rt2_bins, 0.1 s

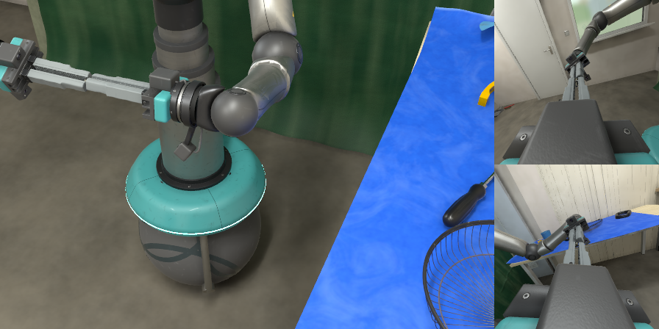R 418 43 207, 0 100 -1, 92 0 -39, 6. L 418 71 210, 1 -100 0, -98 -1 -18, 6. Camera 1119 605 823, -68 -28 -68, -36 93 -2

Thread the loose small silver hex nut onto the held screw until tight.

0 128 127 128 126 172 128 255 128 127 129 129 85 127 254
